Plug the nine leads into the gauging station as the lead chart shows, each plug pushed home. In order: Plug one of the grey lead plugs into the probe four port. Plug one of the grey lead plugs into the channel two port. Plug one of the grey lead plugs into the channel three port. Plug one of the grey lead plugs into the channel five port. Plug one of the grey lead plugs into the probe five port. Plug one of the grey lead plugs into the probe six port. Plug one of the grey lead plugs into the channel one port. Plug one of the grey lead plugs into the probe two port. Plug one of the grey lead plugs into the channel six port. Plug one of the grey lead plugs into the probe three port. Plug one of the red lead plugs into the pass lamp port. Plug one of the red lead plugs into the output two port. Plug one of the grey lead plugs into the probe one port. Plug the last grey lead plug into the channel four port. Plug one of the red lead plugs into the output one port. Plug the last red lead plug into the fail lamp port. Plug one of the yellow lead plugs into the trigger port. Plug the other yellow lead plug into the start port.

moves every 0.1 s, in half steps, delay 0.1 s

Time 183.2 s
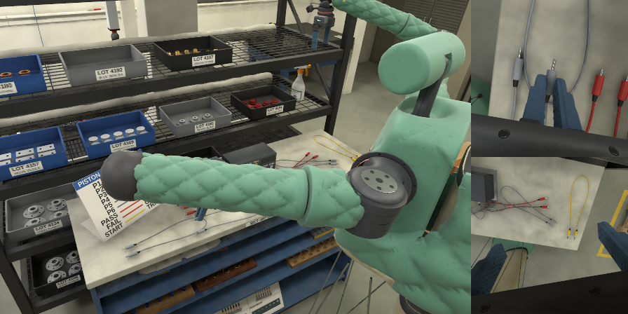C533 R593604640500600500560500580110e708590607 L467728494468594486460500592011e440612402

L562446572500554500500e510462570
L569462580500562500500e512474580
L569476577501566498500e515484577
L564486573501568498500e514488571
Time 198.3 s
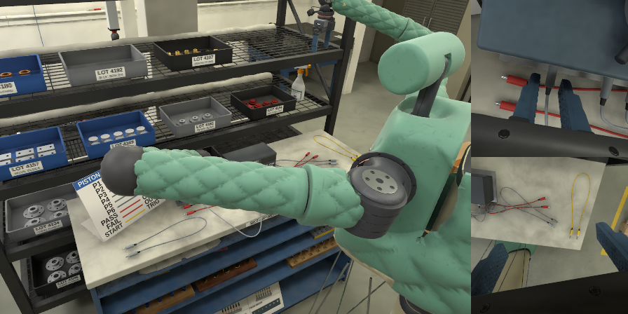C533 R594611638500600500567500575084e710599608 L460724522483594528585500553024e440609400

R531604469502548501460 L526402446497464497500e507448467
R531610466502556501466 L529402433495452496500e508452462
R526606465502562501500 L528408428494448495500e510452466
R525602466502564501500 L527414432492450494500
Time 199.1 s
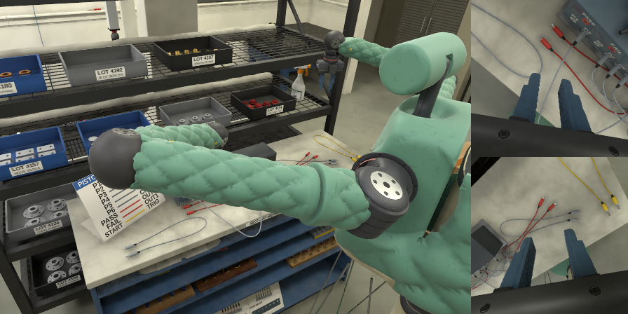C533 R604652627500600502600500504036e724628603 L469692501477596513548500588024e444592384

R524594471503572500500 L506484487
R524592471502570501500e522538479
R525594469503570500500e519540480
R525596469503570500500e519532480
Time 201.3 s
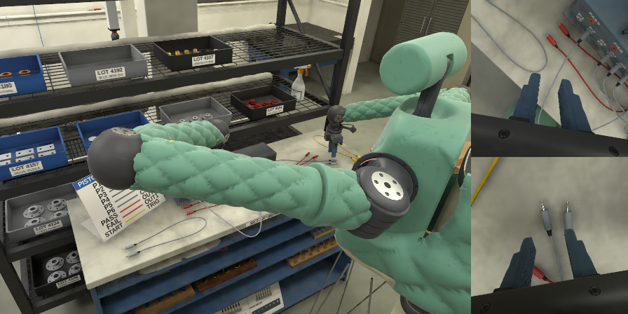C533 R622728608507600500509500400036e739642590 L470690499477597511545500589024e444590381

R501494496
hold
hold
hold
R506508499502502488488
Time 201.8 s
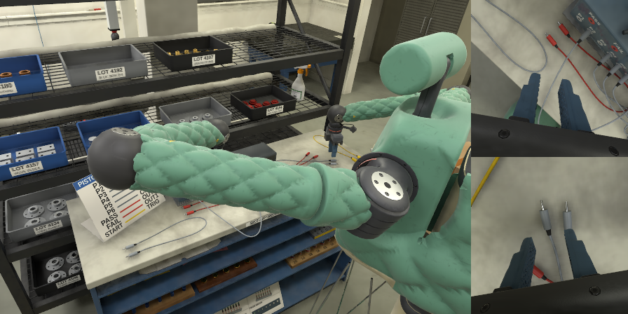C533 R622728608507600500509500400036e739642589 L470690499477597511545500589024e444590381

R509522502503502477500e433438566
R510532503504500467500e404424585
R510536500504500467500
R511530499503500474500
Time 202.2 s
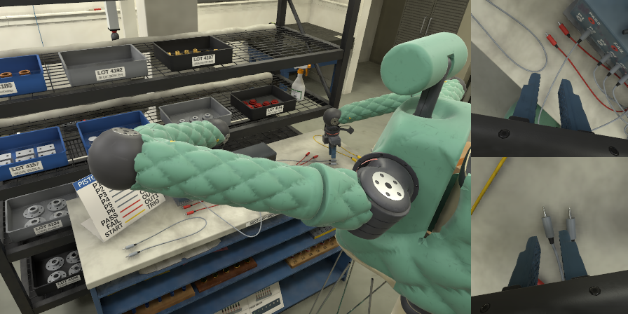C533 R623732609521598502508500400024e729633598 L470690499477597511545500590024e444590381

R511522496503500484500
R509510495501500493500
R505504497
Re482496509
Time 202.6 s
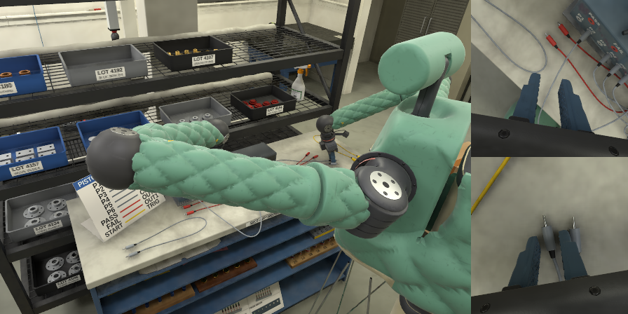C533 R625738609534594503508500400024e720628606 L470690499477597511545500589024e444590381

hold
hold
R500496497500500500476
hold
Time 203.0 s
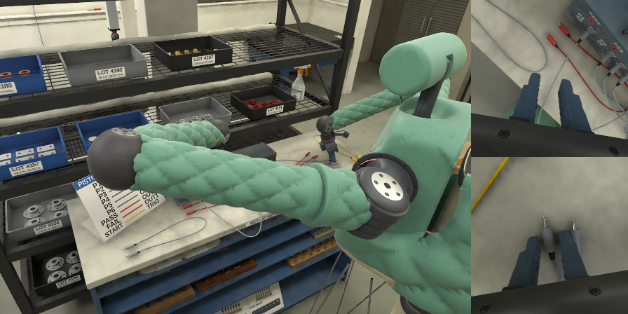C533 R625738609534594503508500400024e719629606 L470690499477597511545500590024e444590381

hold
hold
R501496498
hold
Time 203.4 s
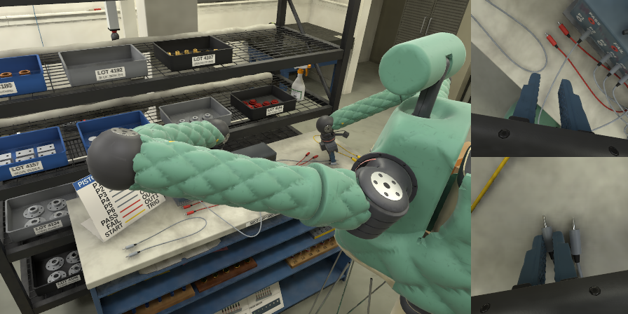C533 R625738609534594503508500400011e719629606 L470690499477597511545500589024e444590381

hold
hold
R500478497
R497458495500498500500
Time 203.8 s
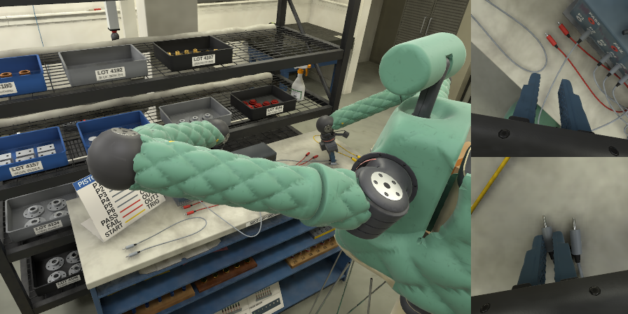C533 R625737609534594503508500400011e720629605 L470690499477597511545500589024e444590381

R479438485498486499500
R459432474496472499500e468490520 Le497504510
R435436462494456498500e437486536
R415446449490440497500e412488550 Le496506507
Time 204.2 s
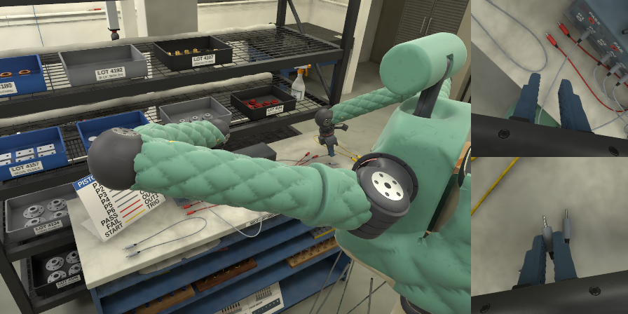C533 R620727607534594505519499402011e720628606 L470690499477597512545500589024e444590381

R405456445489432494500 Le500496516
R411474450489434494500
R417482453491432492500
R421486451491430492500
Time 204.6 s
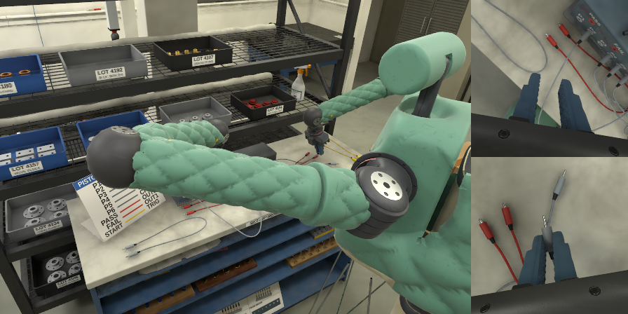C533 R599720595533593516567489426011e696625617 L470690499477597511545500590024e444590382

R424488453492432491500
R422490454493430489500e373484535
R422494454496430489500e369484530
R417496453496428489500e364484523
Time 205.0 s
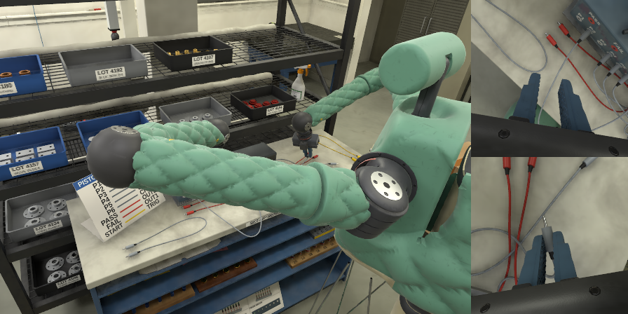C533 R585718588530592525590481461011e679624623 L470690499477597511545500589024e444590382

R419500451496430489500e370488517
R416500451499430489500e365488510
R414500450500434490500e361488502
R414506450502438491500
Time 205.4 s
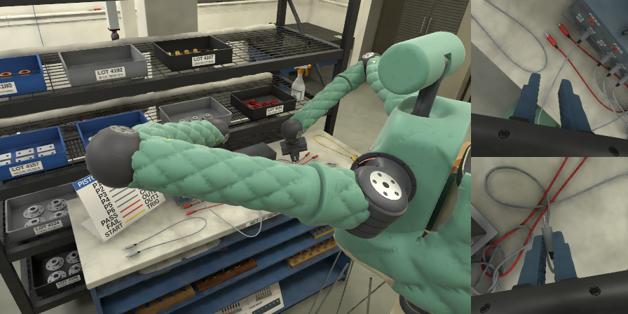C533 R566719577521590538595472514011e647620627 L470690499477597511545500590024e444590382

R414510453502444491500
R425520462504456493500
R450534482503468497500
R473544501501478498500
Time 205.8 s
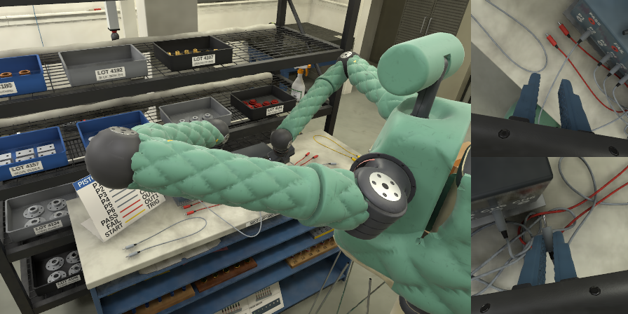C533 R551722570513588545585467542011e628620625 L470690499477597511545500589024e444589382

R493542512
R500530513500496500500
R504514508
hold
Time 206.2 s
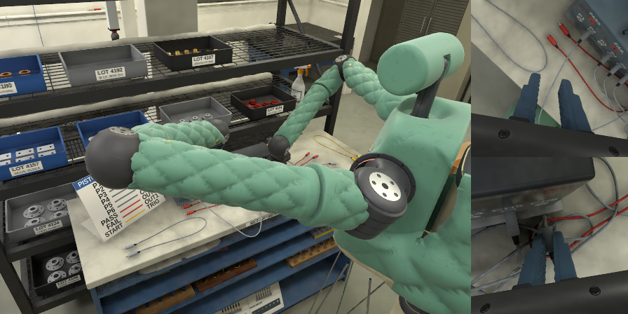C533 R549730572510588546581466548011e624623625 L470690499477597512545500589024e445589382

hold
hold
R496500505
R494500511
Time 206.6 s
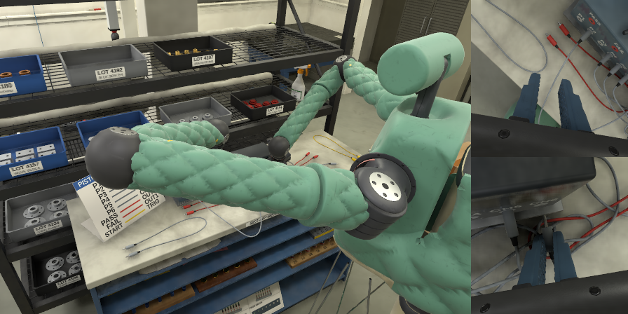C533 R549730572510588546581466548011e624624625 L470690499477597512545500590024e445590382

R493500512
R495498509
R496498507e491498498
R496496507e491496498
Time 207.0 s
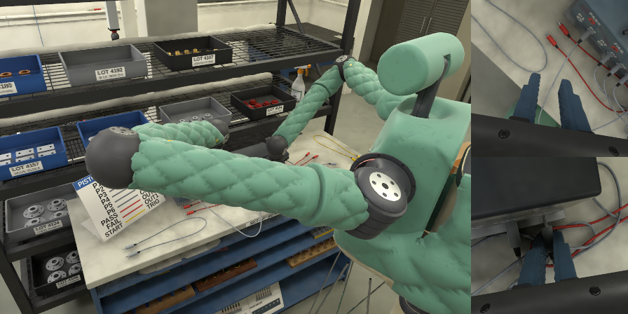C533 R548731575510588546581466548011e625623625 L470690499477597512545500589024e444590382

Re491498498
hold
hold
hold
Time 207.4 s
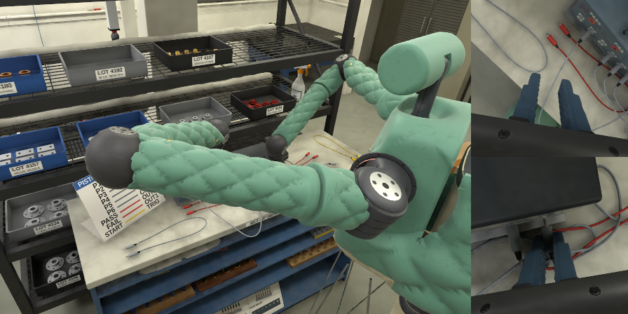C533 R547731576510588546581466548011e624622625 L470690499477597512545500589024e444589382

R496498507
R493498515
R489498520
R489498520
hold
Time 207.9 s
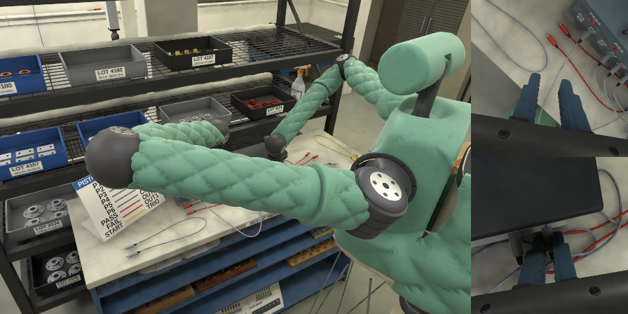C533 R546731577510589545581466548011e625622625 L470690499477597512545500589024e444589382

hold
hold
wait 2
R499498504
R501498498503500503510
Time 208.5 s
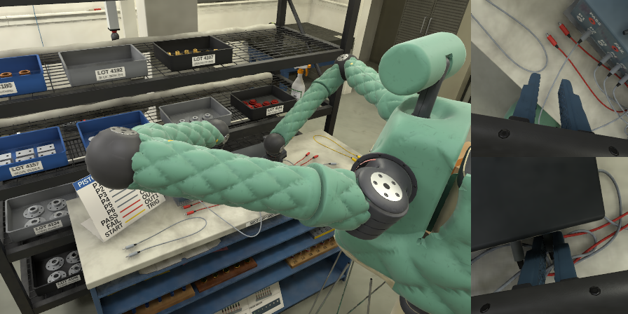C533 R546731578511589545581466548011e625622625 L470690499477597512545500589024e444589382

R503498497503500503508
hold
hold
hold
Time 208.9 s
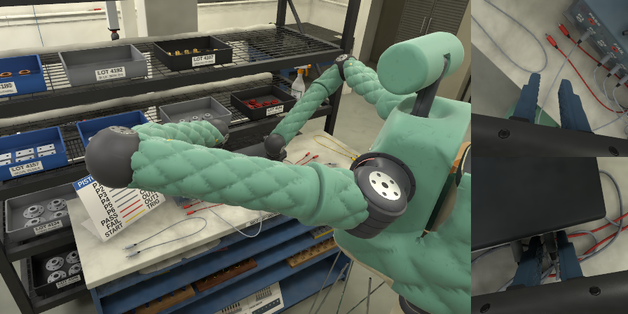C533 R546731578510588546581466547019e625622625 L470690499477597511545500589024e444589382

hold
hold
hold
hold
hold
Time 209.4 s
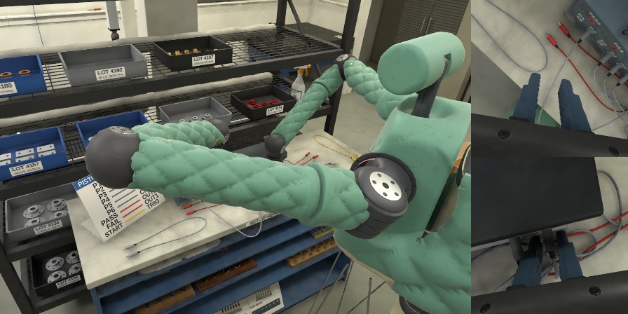C533 R546731578510588546581466547019e625622625 L470690499477597512545500589024e444589382

hold
R503498500
hold
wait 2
R500482490 L491486485
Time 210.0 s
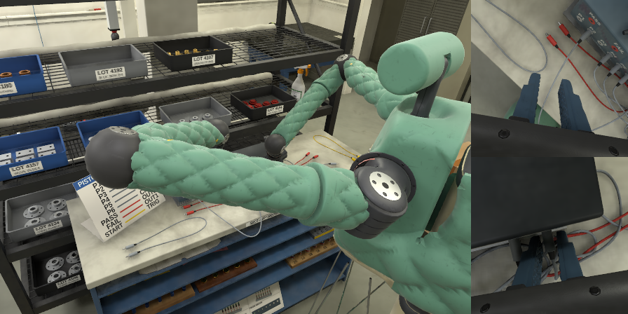C533 R546731578510588546581466547019e625622625 L470690499477597512545500589024e444589382

R500466482 L480472468
R508448478497508500500 L462450443
R522444482496518502518 L449436424
R549454497495534503500 L437424409e530492385
